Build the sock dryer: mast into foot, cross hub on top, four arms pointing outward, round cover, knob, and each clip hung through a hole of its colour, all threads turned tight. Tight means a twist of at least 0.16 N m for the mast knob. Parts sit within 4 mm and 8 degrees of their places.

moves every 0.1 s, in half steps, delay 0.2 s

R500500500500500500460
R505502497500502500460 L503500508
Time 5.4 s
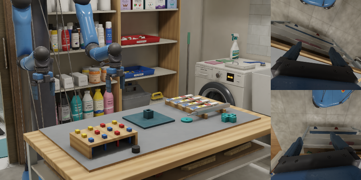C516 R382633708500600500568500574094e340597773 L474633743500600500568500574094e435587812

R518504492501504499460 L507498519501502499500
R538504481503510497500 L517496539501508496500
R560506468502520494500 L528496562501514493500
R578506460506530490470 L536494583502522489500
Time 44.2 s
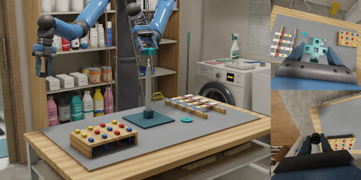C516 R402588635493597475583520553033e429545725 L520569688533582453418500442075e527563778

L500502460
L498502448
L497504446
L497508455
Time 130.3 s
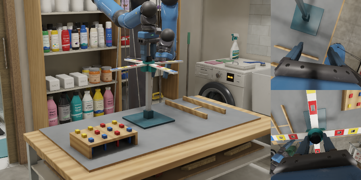C516 R518577675500600500422500438046e484533745 L533609720478592468432509573084e554594808

R500500500500392500500
R500498500500390500500
R501498501500390500500
R501498501500390500500
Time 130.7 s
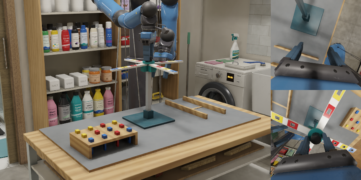C516 R518577675499600500476500403046e484533746 L533609720478592468432509573084e554594808

R499500501500390500500
R499500501501390501500
R500500500501390501500
R500500500501390499500
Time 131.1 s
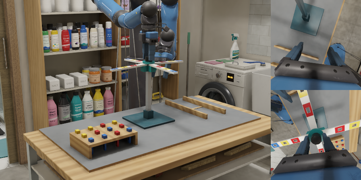C516 R518577675500600500556500417046e484533746 L533609720478592468432509573084e554594808

R500500500501390499500
R500500500500390500500
R500498500500390500500
R499498501500390500500
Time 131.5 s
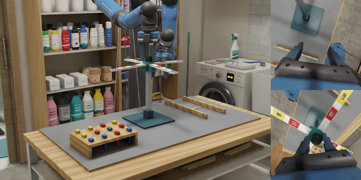C516 R518577675500600500599500485046e484533746 L533609720478592468432509573084e554594808

R499498501500390500500
R500500500501390501500
R500500500501390501500
R501500501500390500500
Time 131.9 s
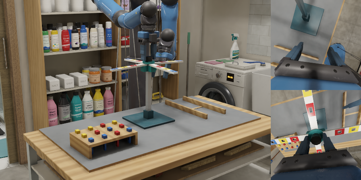C516 R518577675500600500577500564046e484533746 L533609720478592468432509573084e554594808

R501500501500390500500
R500498500500390500500
R500498500500390500500
R499500501501390499500
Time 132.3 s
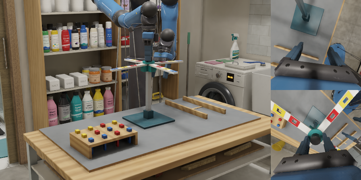C516 R518577675499600500505500600046e485533746 L533609720478592468432509573084e554594808

R499500501501390499500
R500500500500390500500
R500498500500390500500
R500498500500390500500
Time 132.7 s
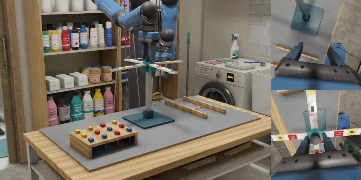C516 R518577675500600500429500571046e484533745 L533609720478592468432509573084e554594808

R500498500500390500500
R500500500500416500475
R500502500500460500500
hold
